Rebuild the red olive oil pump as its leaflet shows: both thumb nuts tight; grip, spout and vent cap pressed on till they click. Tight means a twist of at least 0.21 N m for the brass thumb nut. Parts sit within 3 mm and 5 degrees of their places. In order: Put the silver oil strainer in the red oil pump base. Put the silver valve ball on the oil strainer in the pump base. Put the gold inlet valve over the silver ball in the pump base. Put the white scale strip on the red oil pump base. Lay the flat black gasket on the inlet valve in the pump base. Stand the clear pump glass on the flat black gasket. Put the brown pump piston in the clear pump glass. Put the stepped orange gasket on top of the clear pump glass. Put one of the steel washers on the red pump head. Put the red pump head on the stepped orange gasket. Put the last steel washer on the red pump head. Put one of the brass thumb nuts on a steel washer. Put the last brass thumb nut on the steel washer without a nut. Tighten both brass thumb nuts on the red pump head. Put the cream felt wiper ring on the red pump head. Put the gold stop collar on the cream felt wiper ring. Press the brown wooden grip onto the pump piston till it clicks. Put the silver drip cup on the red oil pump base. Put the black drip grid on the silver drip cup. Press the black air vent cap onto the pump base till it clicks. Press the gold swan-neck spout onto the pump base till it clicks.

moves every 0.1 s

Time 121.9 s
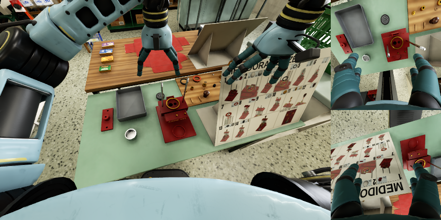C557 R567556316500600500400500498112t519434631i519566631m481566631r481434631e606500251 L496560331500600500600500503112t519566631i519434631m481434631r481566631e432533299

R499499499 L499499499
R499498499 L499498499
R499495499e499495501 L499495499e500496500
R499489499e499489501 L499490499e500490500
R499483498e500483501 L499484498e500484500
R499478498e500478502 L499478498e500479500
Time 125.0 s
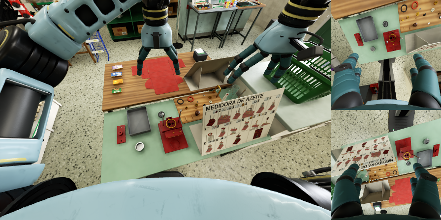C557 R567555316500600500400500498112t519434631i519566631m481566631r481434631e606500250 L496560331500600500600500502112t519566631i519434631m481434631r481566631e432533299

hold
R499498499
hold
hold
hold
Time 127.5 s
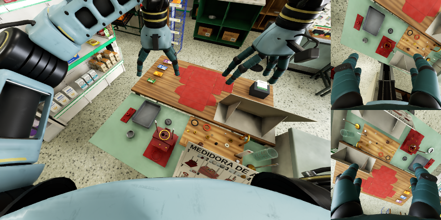C557 R566556316500600500400500498112t519434631i519566631m481566631r481434631e604500249 L495560331500600500600500503112t519566631i519434631m481434631r481566631e430533299

B503486516
B501494507
hold
hold
hold
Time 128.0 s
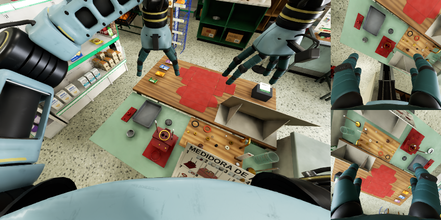C557 R566556316500600500400500498112t519434631i519566631m481566631r481434631e606500250 L495560331500600500600500503112t519566631i519434631m481434631r481566631e431533299

hold
hold
hold
hold
hold
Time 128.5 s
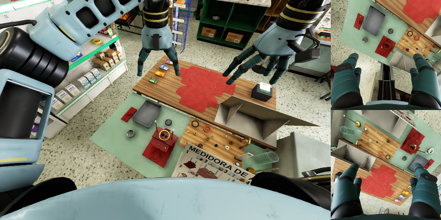C557 R567556316500600500400500498112t519434631i519566631m481566631r481434631e606500250 L495560331500600500600500503112t519566631i519434631m481434631r481566631e432533299

R504510493500502500500 L496512499499498500500e495499499
R513522488499503500500 L494526501498496500500e491497498
R522535482499505500500 L492542503497493500500e486504498
R528543478498507500500 L491551505496491499500e486514500
R530548476498507500500 L490557505496490499500e488523502
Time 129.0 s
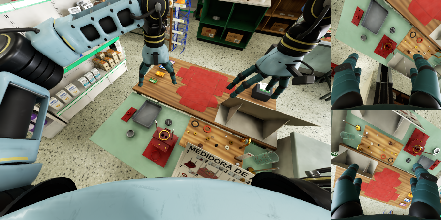C557 R575569310499600499400499505112t519434631i519566631m481566631r481434631e613506246 L493576333500600496599500511112t519566631i519434631m481434631r481566631e428534298

R531550475498508499500 L489560505496490499500
R531551474498508499500 L489561505496490499500
R530551473498508499500e514522477 L488561505496490499500
R530551473498507499500e506510478 L488561505496490498500
R531551473498507499500 L488561505496490498500
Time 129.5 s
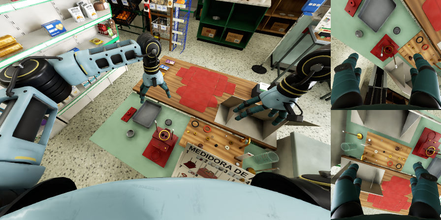C557 R589592300498600496401499516112t519434631i519566631m481566631r481434631e622518236 L489604335503599489596500527112t519566631i519434631m481434631r481566631e423547299

R532551473498508499500 L488562505496490498500e498535498
R532551473498508499500 L488562506496490498500e500535497
R533551474498508499500 L489562506496490498500
R533550474498508499500 L489561506497490498500
R533550474498508499500 L489561505497490498500
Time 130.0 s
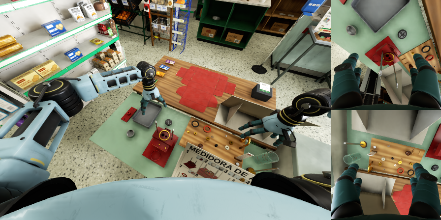C557 R603616289497600493404499528112t519434631i519566631m481566631r481434631e621517231 L484632338508598482591500541112t519566631i519434631m481434631r481566631e424562297

R533550473498508499500 L489561505497490498500
R532549474498508499500 L489559505497490498500
R530546476498507499500 L490555505498490498500
R525539480499506499500 L492546504499492498500
R519529484499505499500 L493534503499494498500
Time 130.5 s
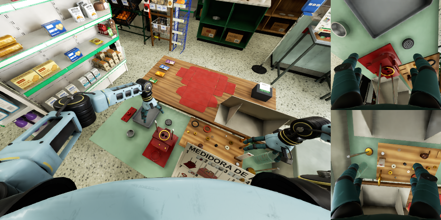C557 R616637279496599491407499538112t519434631i519566631m481566631r481434631e624523235 L480656340513597478584500554112t519566631i519434631m481434631r481566631e429574295

R512516490 L495519501
L497508500
hold
hold
R499499499
L500499499
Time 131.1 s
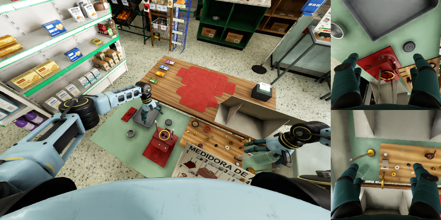C557 R618640278496599490408500540112t519434631i519566631m481566631r481434631e625524236 L479660341515597478583500555112t519566631i519434631m481434631r481566631e431577294

hold
hold
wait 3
L498499499
R498498498 L498499498
hold
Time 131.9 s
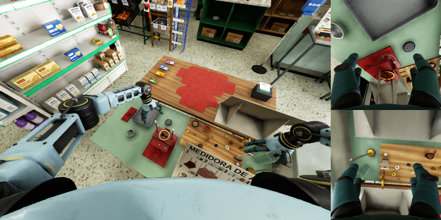C557 R618640277496599490408500540112t519434631i519566631m481566631r481434631e624524236 L479660341515597478583500555112t519566631i519434631m481434631r481566631e431577294

hold
hold
hold
R495509495t500512500i500488500m500488500r500512500
R490519491
R488532486500501500500t500511500i500489500m500489500r500511500 L499499499
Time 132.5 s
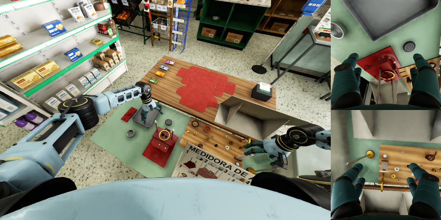C557 R616644276496599490408500540095t519445631i519556632m481556632r481444632e625526236 L479660341515597478583500555112t519566631i519434631m481434631r481566631e431577294

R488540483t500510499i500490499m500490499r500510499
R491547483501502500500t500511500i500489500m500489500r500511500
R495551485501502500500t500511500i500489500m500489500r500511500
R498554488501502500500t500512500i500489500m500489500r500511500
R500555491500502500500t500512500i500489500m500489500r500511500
